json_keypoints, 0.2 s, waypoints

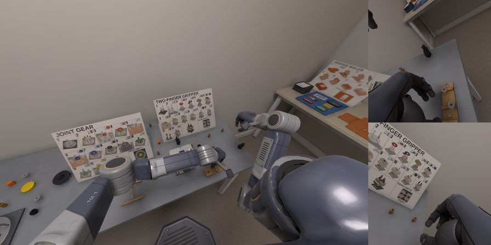R 410 -439 251, 17 -3 -99, 97 -17 17, 5, tips 15 33 124, 16 62 125, 6 44 74, -10 40 66, -22 39 60. L 333 -295 96, 0 1 -100, -40 92 1, 37, tips 15 -22 125, 24 -73 126, 6 -74 125, -10 -40 66, -22 -39 60. Base. Head -20 46. Camera 109 -30 726, 65 -24 -72, -34 -94 0
{"right": {"points": [389.7, -436.2, 369.4, 398.0, -437.3, 249.1, 422.3, -441.5, 253.4], "thumb": [14.9, 32.5, 123.9], "index": [15.7, 61.6, 125.5], "middle": [6.2, 43.5, 74.0], "ring": [-9.6, 40.0, 66.3], "little": [-21.6, 38.6, 59.8]}, "left": {"points": [333.2, -295.2, 215.9, 321.3, -268.3, 96.1, 344.3, -320.8, 95.7], "thumb": [14.8, -21.5, 124.7], "index": [23.7, -73.4, 125.5], "middle": [6.3, -74.4, 125.4], "ring": [-10.0, -39.9, 66.0], "little": [-21.6, -39.3, 59.5]}, "base": [0.0, 0.0, 0.000], "head": [-0.350, 0.800]}

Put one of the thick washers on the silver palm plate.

{"right": {"points": [389.6, -436.0, 369.5, 397.8, -437.1, 249.1, 422.4, -441.3, 253.5], "thumb": [15.1, 33.1, 124.0], "index": [15.6, 61.3, 125.4], "middle": [6.1, 43.6, 73.4], "ring": [-9.6, 40.0, 66.5], "little": [-21.4, 38.6, 59.8]}, "left": {"points": [322.8, -310.5, 186.1, 315.1, -288.1, 66.1, 328.6, -333.3, 66.1], "thumb": [14.8, -23.5, 124.7], "index": [23.7, -69.4, 125.5], "middle": [6.3, -70.3, 125.4], "ring": [-10.0, -40.9, 66.0], "little": [-20.6, -39.3, 59.5]}}
